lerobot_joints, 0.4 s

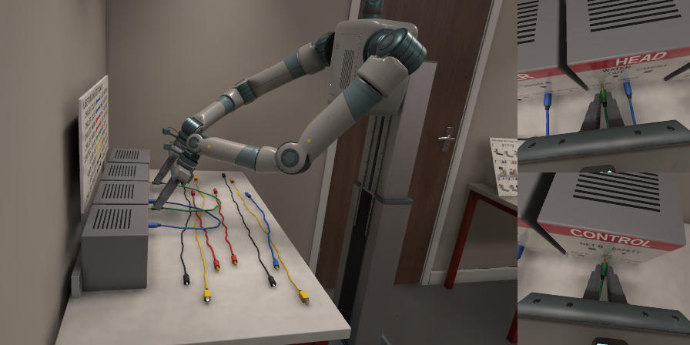R joints 51 40 -82 80 36 -48 57, 718 -311 46, 50 0 -87, -1 -100 0, 14. L joints 32 -9 -37 62 -7 -69 40, 720 -46 47, 50 1 -87, 1 -100 0, 14. Torso joints 916. Base. Camera 754 1287 598, -26 -92 -29, -96 24 11
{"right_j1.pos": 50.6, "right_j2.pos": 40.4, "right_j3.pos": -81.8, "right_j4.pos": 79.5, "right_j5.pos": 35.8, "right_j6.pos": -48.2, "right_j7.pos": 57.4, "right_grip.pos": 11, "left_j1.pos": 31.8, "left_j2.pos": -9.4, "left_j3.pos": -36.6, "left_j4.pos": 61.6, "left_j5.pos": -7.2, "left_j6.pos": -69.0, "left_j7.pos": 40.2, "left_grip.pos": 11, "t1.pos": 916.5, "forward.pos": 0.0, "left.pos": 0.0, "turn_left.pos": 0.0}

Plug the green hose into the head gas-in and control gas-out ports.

{"right_j1.pos": 51.5, "right_j2.pos": 38.7, "right_j3.pos": -81.6, "right_j4.pos": 75.5, "right_j5.pos": 37.5, "right_j6.pos": -46.9, "right_j7.pos": 55.2, "right_grip.pos": 0, "left_j1.pos": 34.3, "left_j2.pos": -10.2, "left_j3.pos": -35.9, "left_j4.pos": 56.7, "left_j5.pos": -6.7, "left_j6.pos": -66.3, "left_j7.pos": 40.0, "left_grip.pos": 0, "t1.pos": 916.5, "forward.pos": -0.1, "left.pos": 0.0, "turn_left.pos": 0.0}
